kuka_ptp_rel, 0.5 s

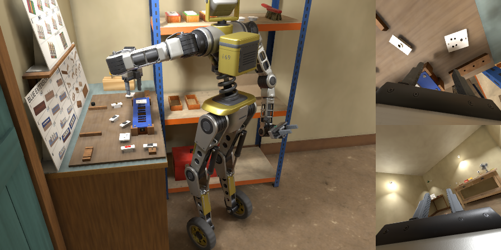R joints -21 21 -79 39 96 -102 28, -292 -202 781, -84 22 49, 12 97 -22, 40. L joints 68 56 -78 105 -103 86 -123, 425 260 920, -1 0 -100, 16 -99 0, 72. Torso joints 465. Base. Camera -864 1091 1504, 64 -61 -47, -70 -72 -1

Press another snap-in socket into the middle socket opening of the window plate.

R: PTP_REL {A1 0.11, A2 -0.39, A3 -0.04, A4 -0.78, A5 -0.06, A6 -0.04, A7 -0.38}
L: PTP_REL {A1 1.55, A2 -12.65, A3 0.06, A4 -19.31, A5 -1.11, A6 -0.33, A7 21.34}
SET_torso({t1 1.1})
